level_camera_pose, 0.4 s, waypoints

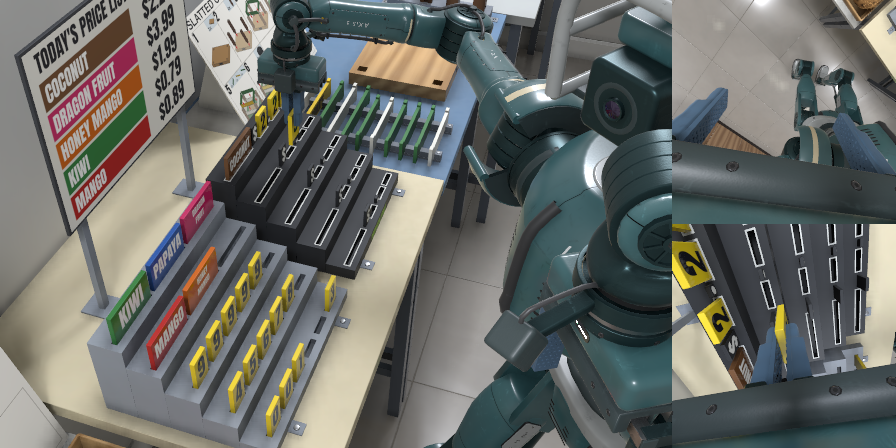R -67 803 1182, 0 100 -1, 95 0 -31, 7. L 182 482 327, 0 100 0, -21 0 98, 110. Base. Camera 1025, 1 67 74, 100 -1 0
R483701545500600499595500469007 L546621332500600500479500598110 B500500500

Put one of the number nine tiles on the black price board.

R487699569500600500595500468000
